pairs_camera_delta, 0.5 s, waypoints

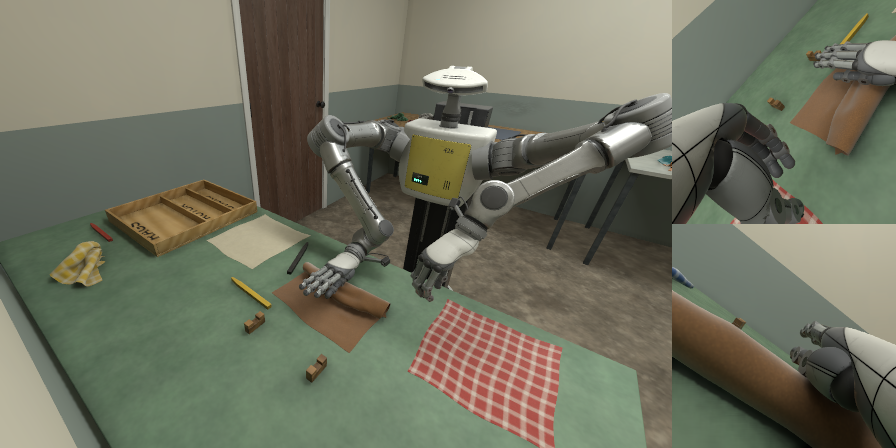R -18 214 827, -39 92 -4, -46 -23 -86, 40, tips 30 104 102, 28 154 105, 5 166 110, -19 156 105. L 218 144 700, -3 87 50, 88 -21 42, 32, tips 15 -27 134, 25 -75 135, 6 -75 136, -11 -75 132. Base. Camera 1410, 3 -87 -50

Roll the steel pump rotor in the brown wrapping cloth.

R: position x=-12 y=+8 z=-11 rotation rx=+0.2 ry=+0.0 rz=+0.0 grip=+1 thumb thumb_x=+0 thumb_y=+0 thumb_z=+1 index index_x=+0 index_y=+0 index_z=+1 | L: position x=-1 y=+0 z=+1 grip=-1 thumb thumb_x=+0 thumb_y=+1 thumb_z=+0 index index_x=+0 index_y=+0 index_z=+0 middle middle_x=+0 middle_y=+0 middle_z=+0 ring ring_x=+0 ring_y=+0 ring_z=+0 | base forward=+0 left=+0 turn_left=+0.0
